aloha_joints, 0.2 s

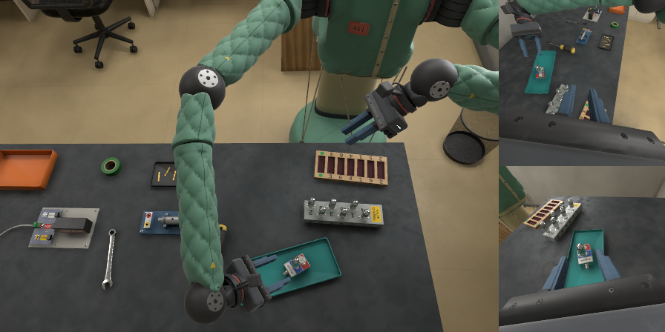R joints 100 25 -121 47 -13 101 -113, 951 -198 103, -53 65 -55, 77 63 0, 52. L joints 94 40 -75 126 83 -56 -165, 640 -68 263, 31 -70 -65, -95 -29 -14, 24. Torso joints 499. Camera 1130 -169 954, -47 -16 -87, -18 98 -8
[1.646, 0.695, -1.314, 2.195, 1.444, -0.981, -2.875, 0.22, 1.749, 0.435, -2.109, 0.819, -0.224, 1.765, -1.978, 0.47, 0.499]

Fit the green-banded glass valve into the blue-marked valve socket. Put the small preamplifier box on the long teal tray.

[1.645, 0.695, -1.314, 2.194, 1.444, -0.980, -2.876, 0.22, 1.765, 0.429, -2.101, 0.791, -0.219, 1.802, -1.963, 0.47, 0.499]
